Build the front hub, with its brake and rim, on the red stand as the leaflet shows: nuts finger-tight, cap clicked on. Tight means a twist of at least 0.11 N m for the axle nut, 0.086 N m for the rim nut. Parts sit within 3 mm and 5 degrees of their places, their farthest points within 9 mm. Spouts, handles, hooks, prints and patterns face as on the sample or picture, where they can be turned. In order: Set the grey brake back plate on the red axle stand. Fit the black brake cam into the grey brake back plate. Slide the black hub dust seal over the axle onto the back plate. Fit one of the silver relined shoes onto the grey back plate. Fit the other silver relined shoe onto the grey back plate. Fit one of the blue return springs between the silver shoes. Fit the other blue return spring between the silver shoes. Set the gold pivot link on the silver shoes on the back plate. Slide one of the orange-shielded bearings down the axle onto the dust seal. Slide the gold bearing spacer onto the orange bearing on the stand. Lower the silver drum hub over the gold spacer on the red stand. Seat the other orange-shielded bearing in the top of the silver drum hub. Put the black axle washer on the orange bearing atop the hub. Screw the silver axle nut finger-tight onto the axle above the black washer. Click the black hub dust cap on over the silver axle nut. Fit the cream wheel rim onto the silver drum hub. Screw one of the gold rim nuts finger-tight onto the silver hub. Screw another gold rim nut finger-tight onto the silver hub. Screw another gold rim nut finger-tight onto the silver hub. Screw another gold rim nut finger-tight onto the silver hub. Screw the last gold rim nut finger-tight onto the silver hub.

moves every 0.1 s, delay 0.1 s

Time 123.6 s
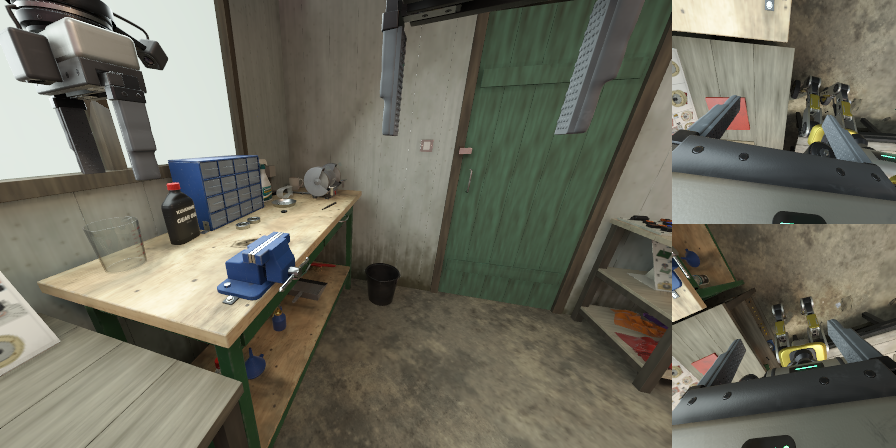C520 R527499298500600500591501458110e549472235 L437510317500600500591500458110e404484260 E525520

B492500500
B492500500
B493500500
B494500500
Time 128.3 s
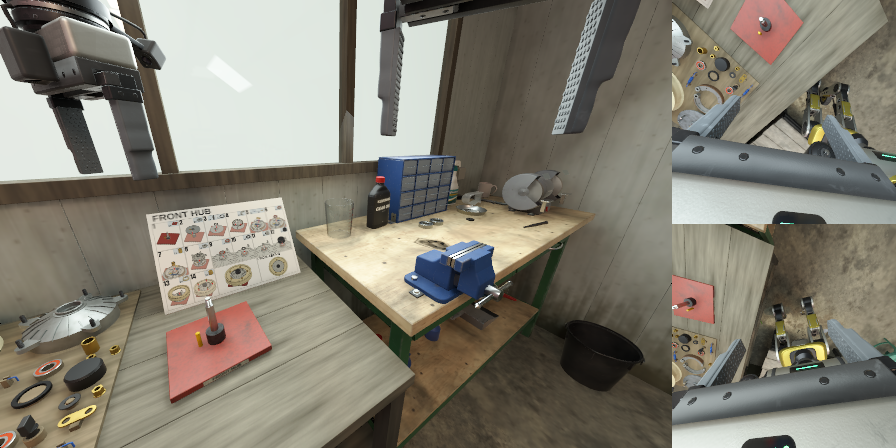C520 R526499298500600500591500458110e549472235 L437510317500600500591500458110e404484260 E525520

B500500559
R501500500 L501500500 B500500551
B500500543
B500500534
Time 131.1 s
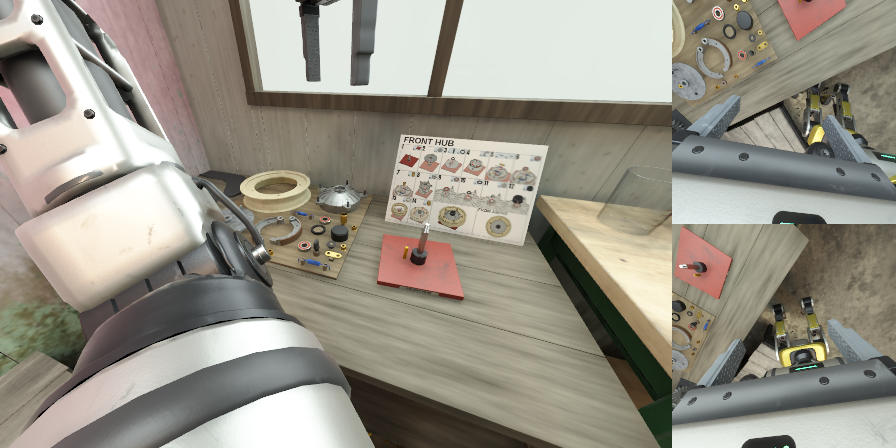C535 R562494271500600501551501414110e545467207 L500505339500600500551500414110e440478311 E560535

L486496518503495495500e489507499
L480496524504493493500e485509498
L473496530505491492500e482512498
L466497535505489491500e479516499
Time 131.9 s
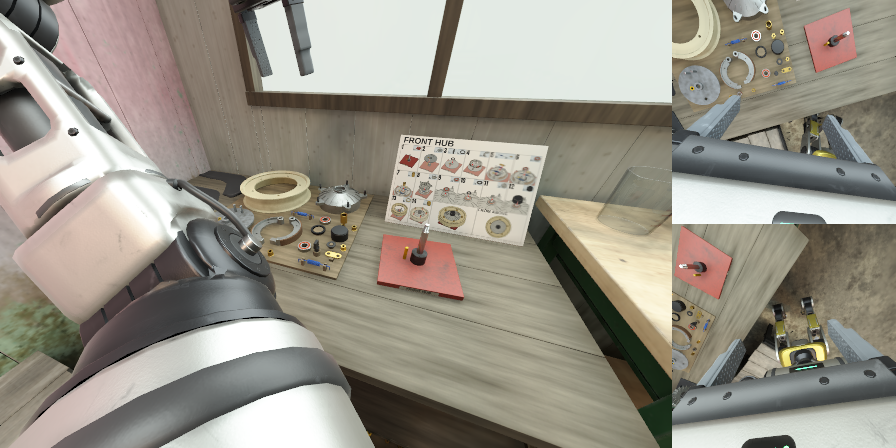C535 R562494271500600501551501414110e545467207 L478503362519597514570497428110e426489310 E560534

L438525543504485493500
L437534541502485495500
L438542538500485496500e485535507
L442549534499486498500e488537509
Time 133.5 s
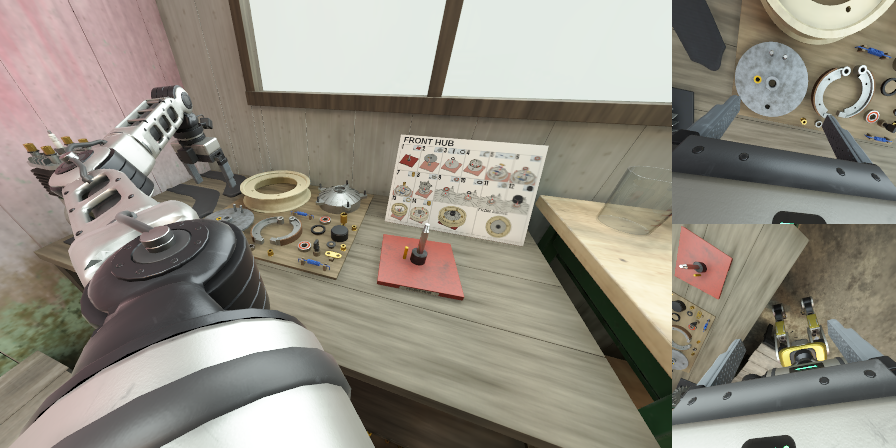C535 R562493271500600501551501414110e545467207 L413571403508599515595497469110e418535326 E560534

L498506501499500502500
L499503500
hold
hold
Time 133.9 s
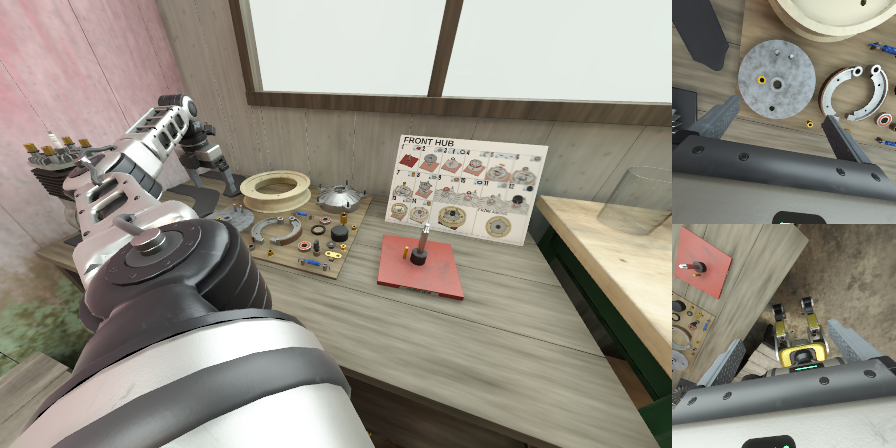C535 R562494271500600500551500414110e545467207 L412575404505599513595500469110e420537327 E560534

L497494506500500500460
L495491511500500501460
L496503511500500501460
L496518508500500500472
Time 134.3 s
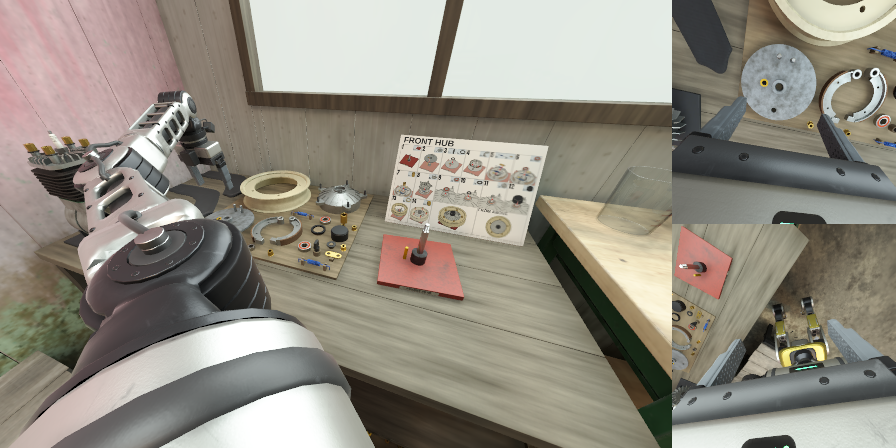C535 R562494271500600501551501414110e545467207 L411573406504599513595500469080e423535330 E560535

L497526505
L499528502
L500528500
L500527500
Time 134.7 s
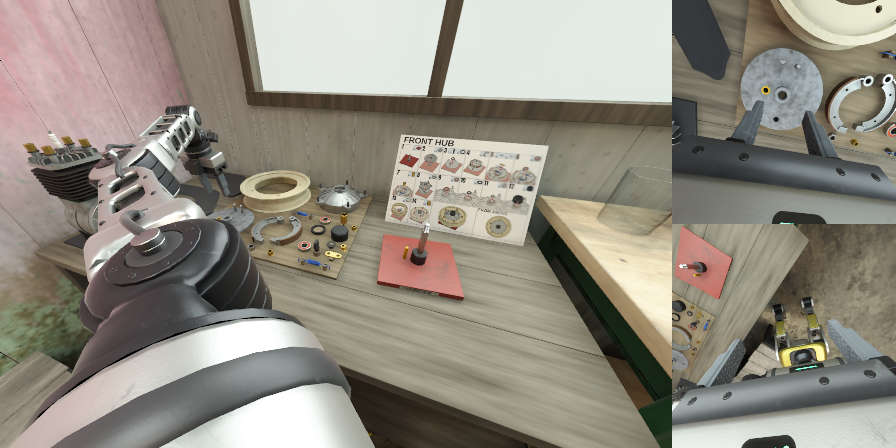C535 R562494271500600501551501414110e545467207 L410581408504599513595500469052e424537332 E560535

L500524500
L500519500
L500511500
hold
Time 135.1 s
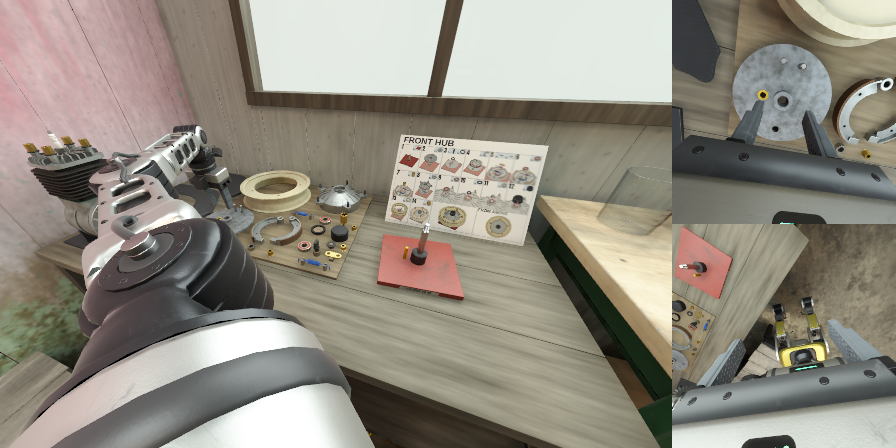C535 R562494271500600501551501414110e545467207 L410593408504599513595500469052e423540331 E560535

hold
hold
L500508500
L499516500
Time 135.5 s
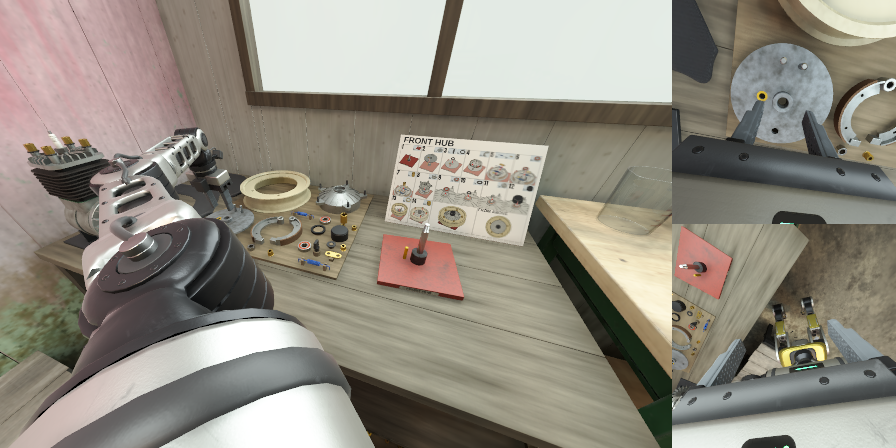C535 R562494271500600501551501414110e545467207 L410594408504599513595500469052e423540331 E560535

L499521501500501500500
L500520501
L501517501
L500513500
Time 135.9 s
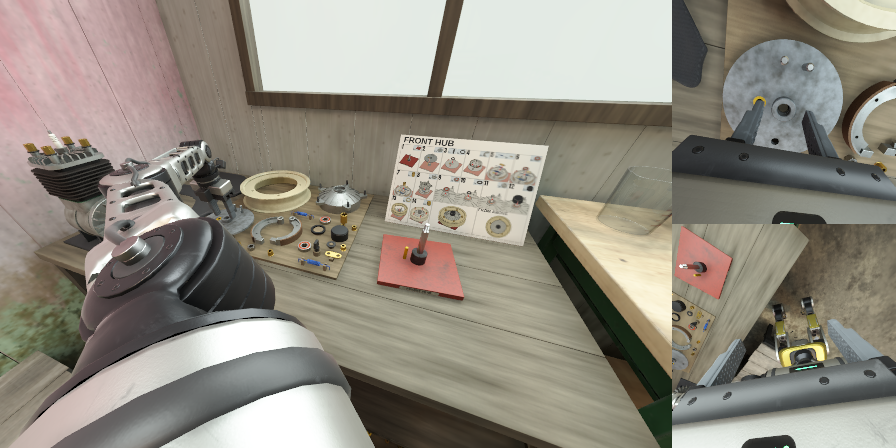C535 R562494271500600501551501414110e545467207 L409602409504599513595500468052e424542331 E560535

L500507500
hold
hold
L499500500500500500460
L499500500500500500460
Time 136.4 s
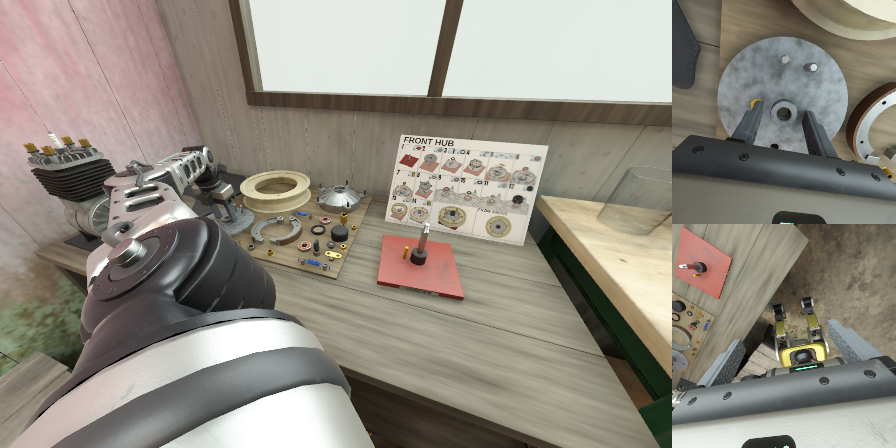C535 R562494271500600501551501414110e545467207 L409605409504599513595500468052e425543332 E560535

L500500500500500500460
L500500500500500500490
L500500500500500500490
L500500500500500500490
L500498500
L500488500
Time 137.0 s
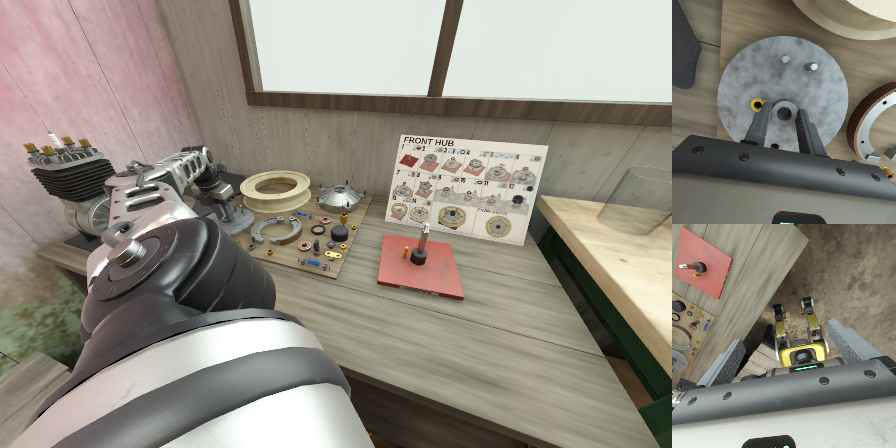C535 R562494271500600501551501414110e545467207 L409605409504599513595500468034e425543332 E560535

L502476500
L508470497
L516469495
L528467492501499500500
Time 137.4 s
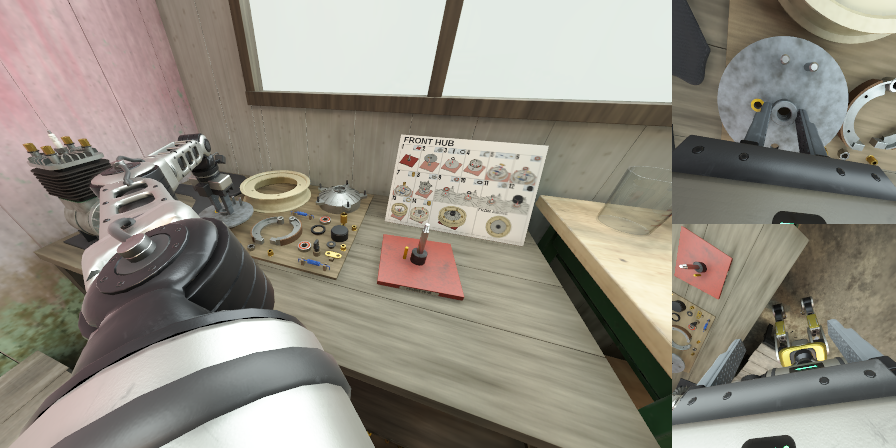C535 R562494271500600500551500414110e545467207 L411596408504599513595500469034e423541330 E560535

L538466488
L545470485500499500500e491501490
L548475485
L552480485
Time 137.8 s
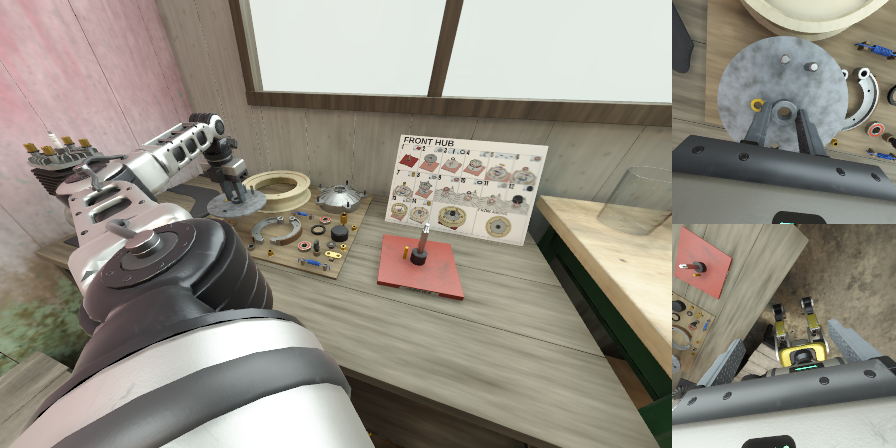C535 R562494271500600500551500414110e545467207 L428583403503599514595501470034e418540325 E560534

L552484484
L553487484500499499500
L554488484
L554488483
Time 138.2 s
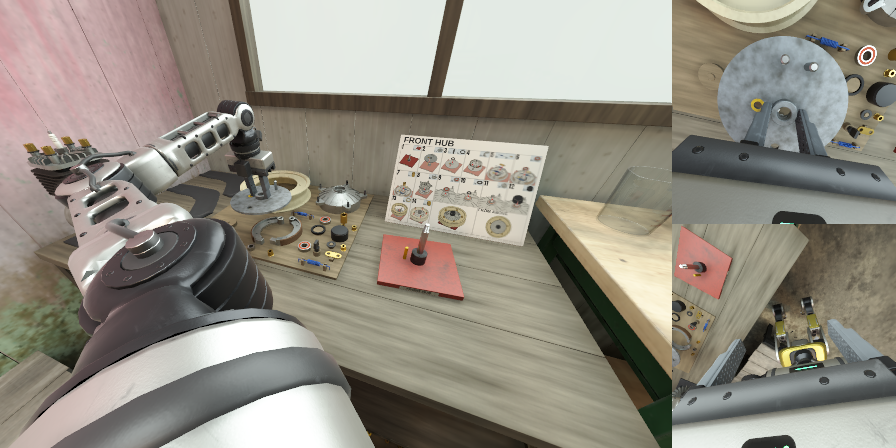C535 R562494271500600500551500414110e545467207 L450577396503599514596501471034e418540325 E560535

L554488483500499500500
L553489484e516498517
L554490484e519500518
L554490484499500499500
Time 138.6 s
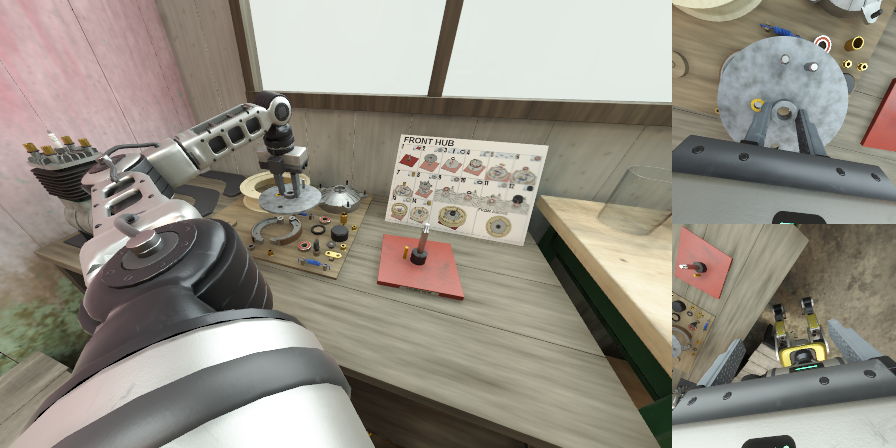C535 R562493271500600501551501414110e545466207 L472572389503599514596501472034e422538330 E560535

L553490483500499499500
L553492483
L553493484500499500500
L554494484
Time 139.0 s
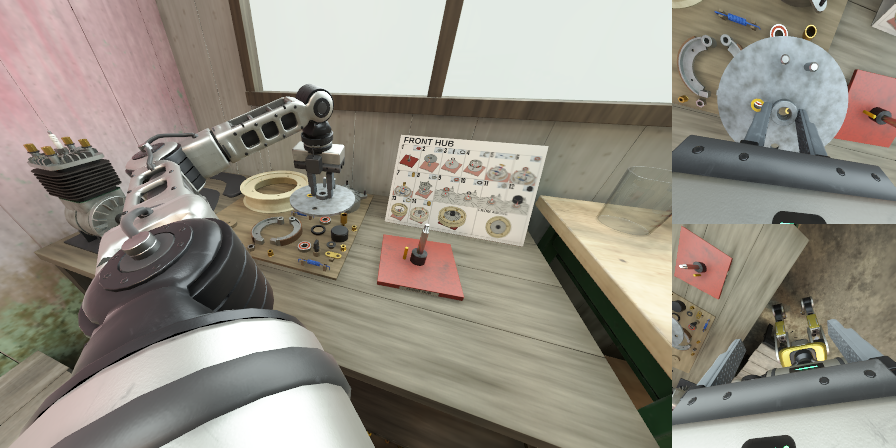C535 R562494271500600500551500414110e545467207 L495569382503599514596501473034e432536338 E560535

L554495483
L553495483500499499500
L553496483
L553498484
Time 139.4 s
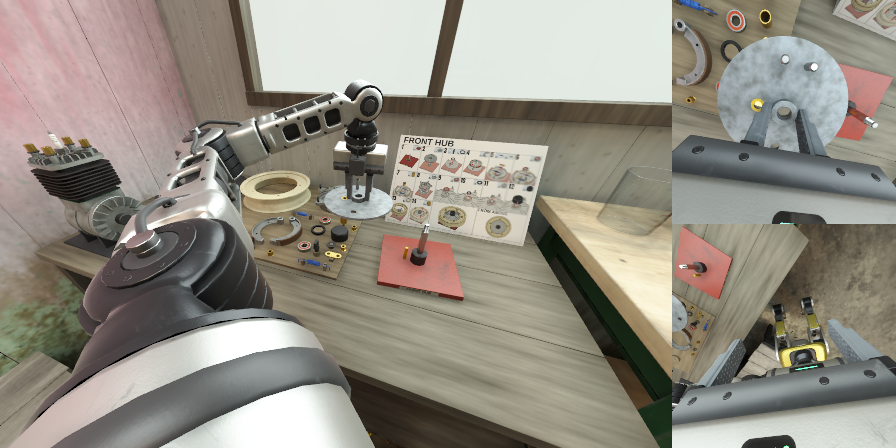C535 R562494271500600500551500414110e545467207 L518567375503599513597500475034e448533346 E560535

L554501483500499500500
L553503483
L553505484
L550507485e544495501
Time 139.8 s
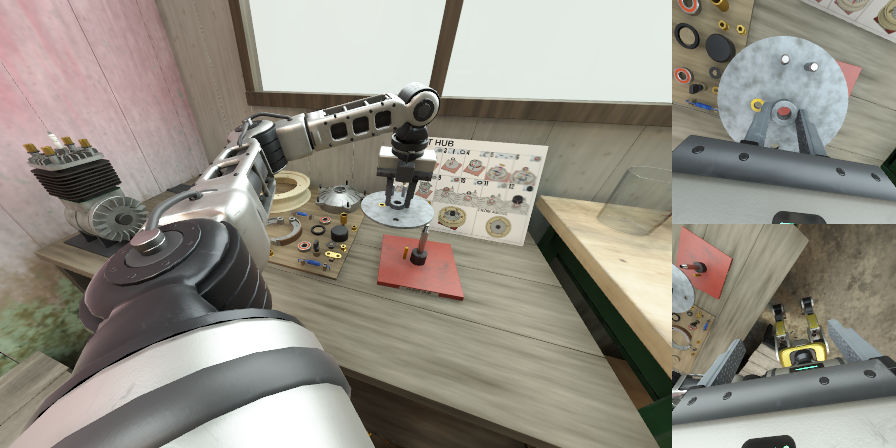C535 R562494271500600500551500414110e545466207 L538568369502599513597501476034e467530351 E560535

L545510486500499499500e539495498
Re500501501 L530513490e526500498
L514515495
L503510499
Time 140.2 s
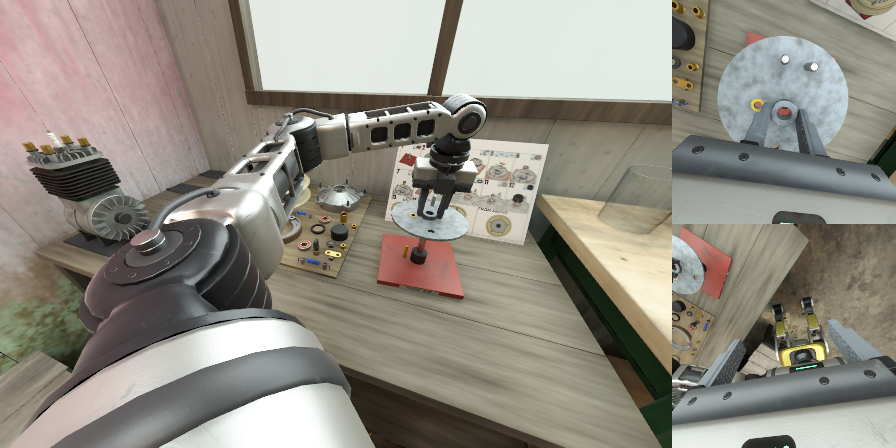C535 R562493271500600500551501414110e545467207 L557574363503599513597500477034e483529351 E560535

L500503500
hold
hold
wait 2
L499498501501500501500
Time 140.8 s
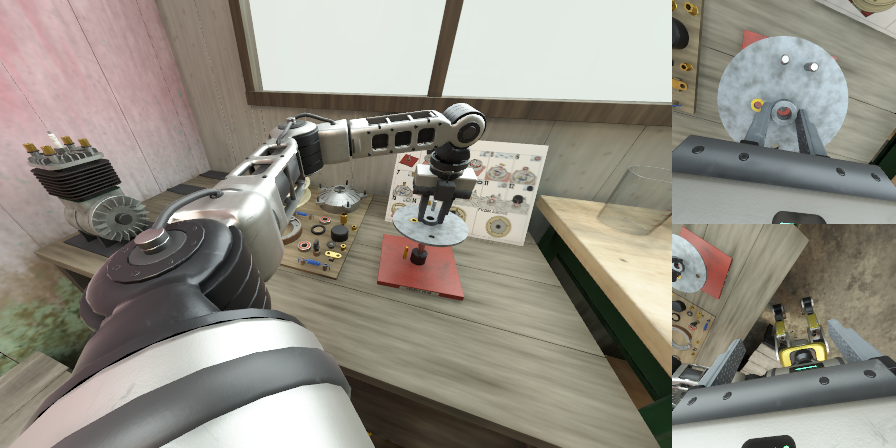C535 R562494271500600500551501414110e545467207 L557576363503599513597500477034e484530351 E560535

L498497501501501501500
L499498501
L500501500
L500510500
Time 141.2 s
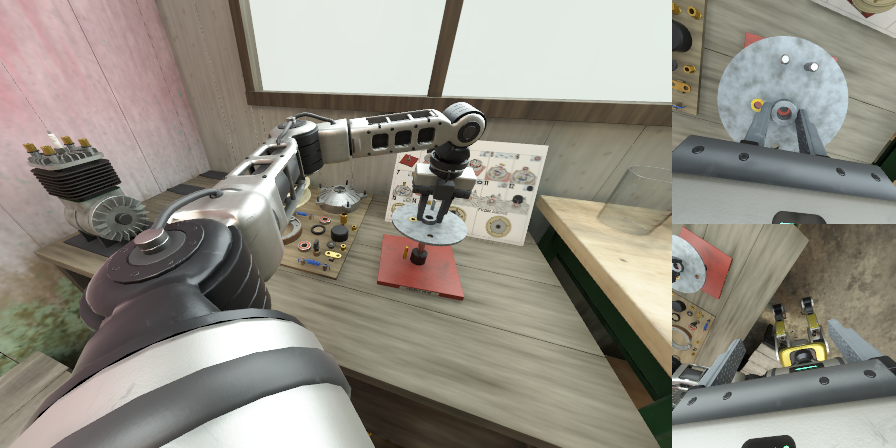C535 R562494271500600501551501414110e545467207 L557576363502599514597501476034e484530351 E560535

L500518499
L499523500
L500523500
L499524500
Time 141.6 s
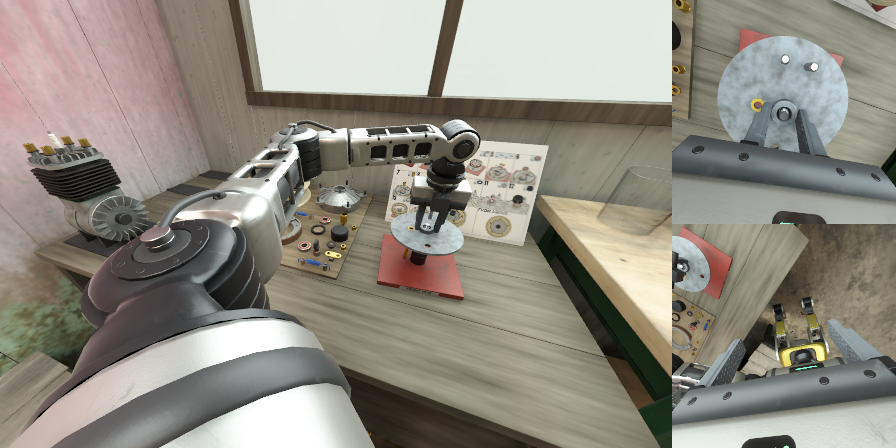C535 R562494271500600501551501414110e545467207 L557584363502599514597501476034e484532351 E560535

L499523500
L500522500
L500520500
L500517500
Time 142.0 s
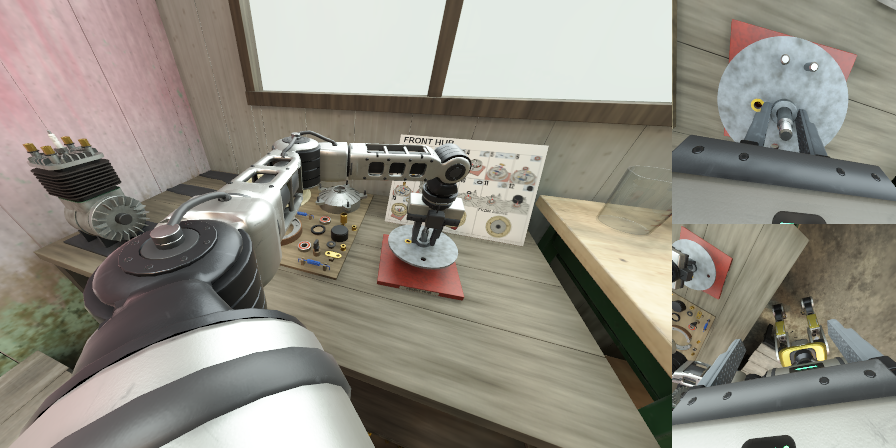C535 R562494271500600501551501414110e545467207 L557594363502599514597501476034e483536351 E560535

L500513500
L499507500
hold
hold
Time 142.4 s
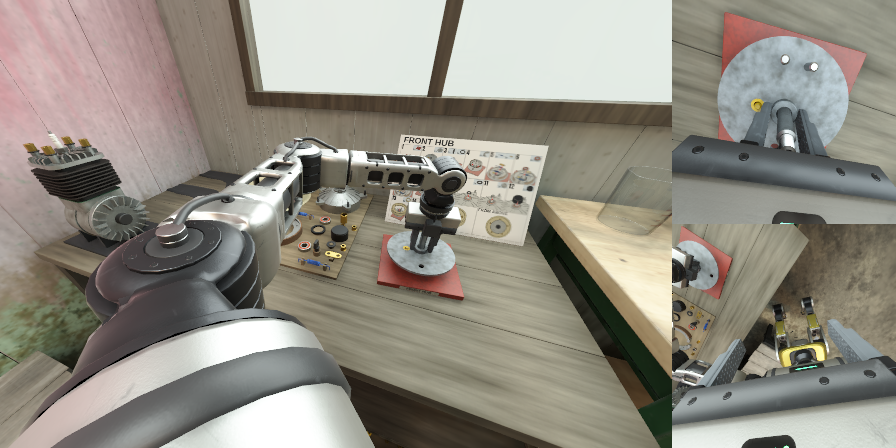C535 R562494271500600501551501414110e545467207 L557599363503599514597501476034e484539351 E560535

L500502500500500500510
L500502500500500500508
hold
hold
L500498500
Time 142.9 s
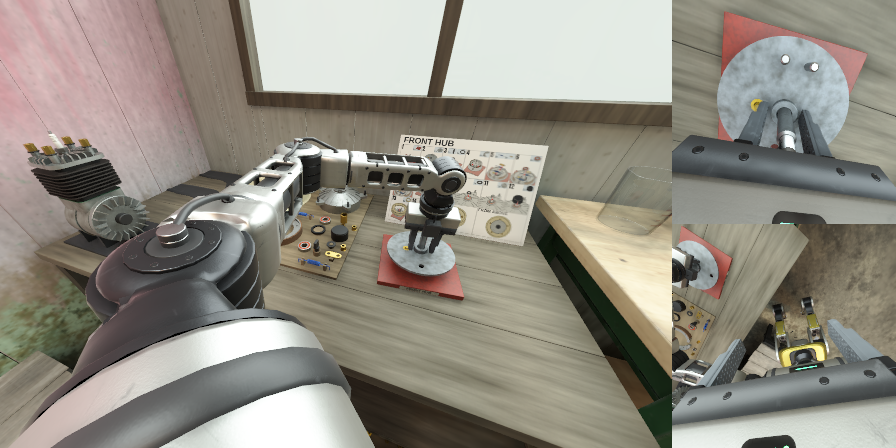C535 R562494271500600501551501414110e545467207 L557599363503599514597501476042e484539351 E560535

L500486500e500491501
L500473500
L500466500
L500466500
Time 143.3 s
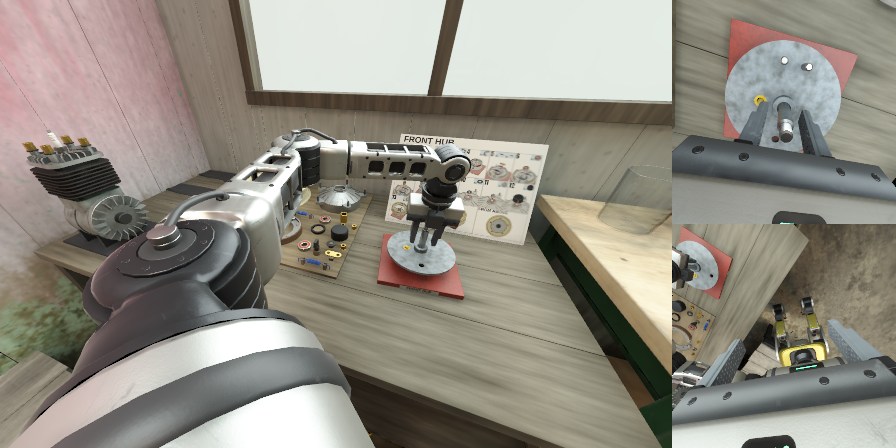C535 R562493271500600501551501414110e545467207 L557591363503599514597501476042e483535351 E560535

L500466500
L499467500500500500484
L494472501
L485479502499500501500
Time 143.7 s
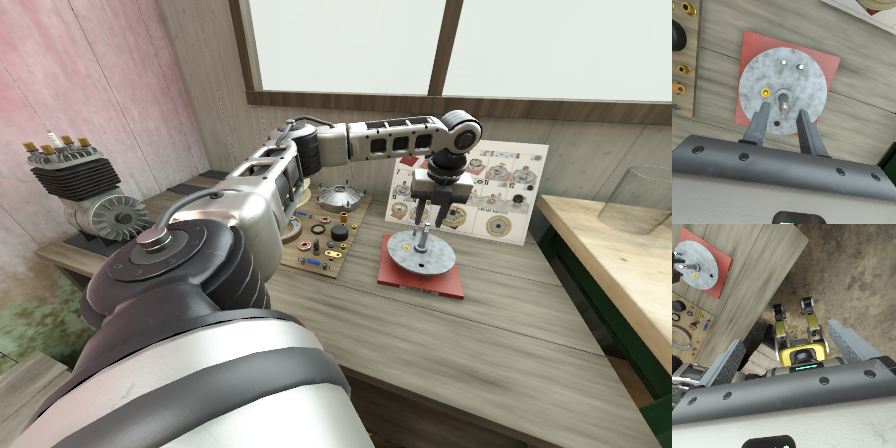C535 R562493271500600501551501414110e545467207 L556577363503599514597500476026e483531351 E560535

L469489504498501501500
L455498505498502501500
L449506506497502501500
L449511506497502501500
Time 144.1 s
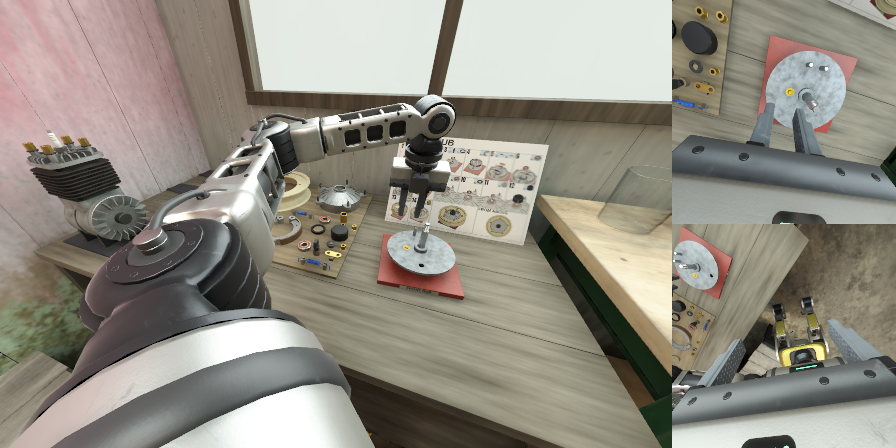C535 R562493271500600501551501414110e545467207 L542573365502599511597501474026e473530352 E560535

L450513506497501501500
L450515506497501501500
L450516506497502501500
L450517506497502501500
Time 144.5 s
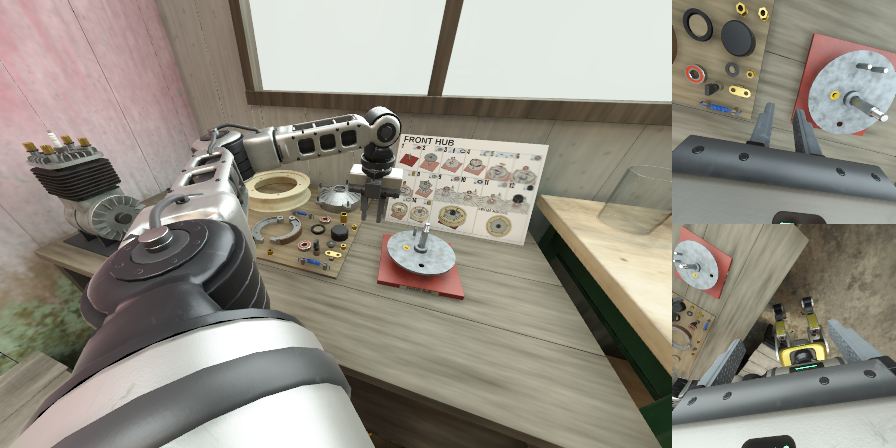C535 R562493271500600501551501414110e545467207 L523578367501600508596501473026e452534348 E560535

L451518506497501501500
L452519505497501501500
L455519505497502501500
L459519505497502501500
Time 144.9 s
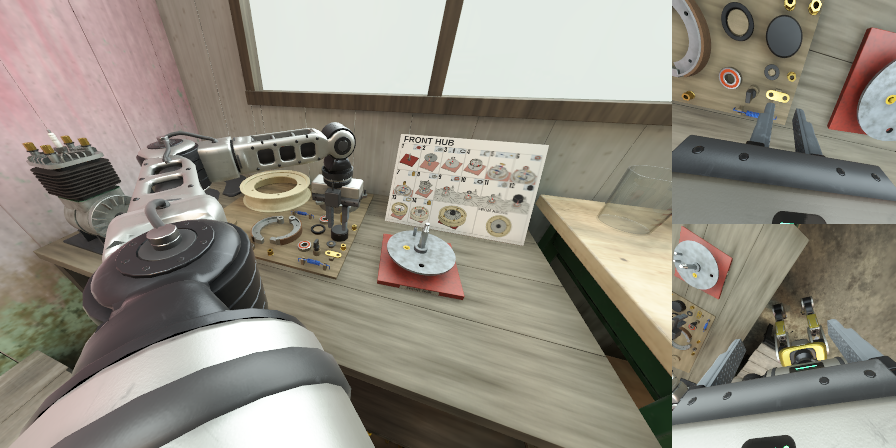C535 R562493271500600501551501414110e545467207 L500587370501600503595500470026e435535340 E560535

L468515504
Re500499500 L477511503499500501500e488503490
L489505502
hold
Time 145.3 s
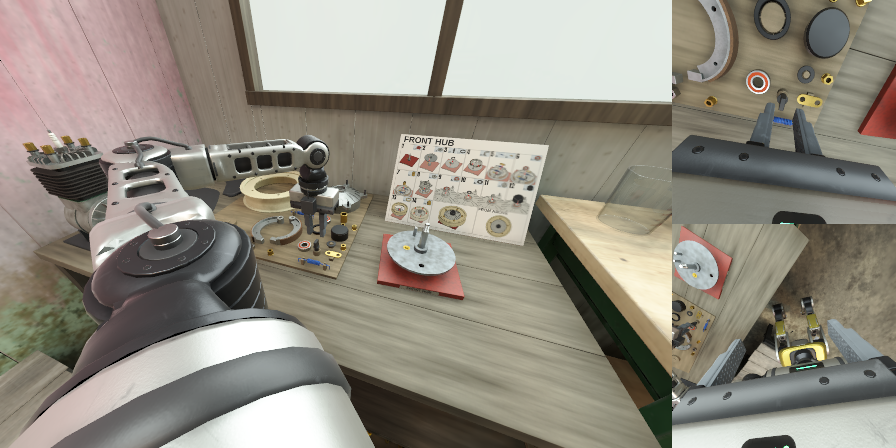C535 R562493271500600501551501414110e545467207 L488592371500600500595500469026e427535334 E560535

L500500500
hold
L500502500
L501510499
L501519498500499499500
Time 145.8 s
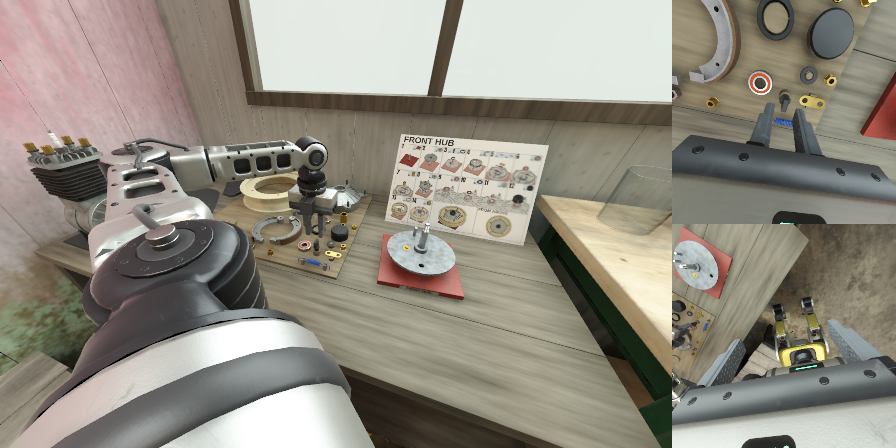C535 R562493271500600501551501414110e545467207 L487594372499600500595501469026e426536334 E560535

L501522499
L500519500
L500511500
hold
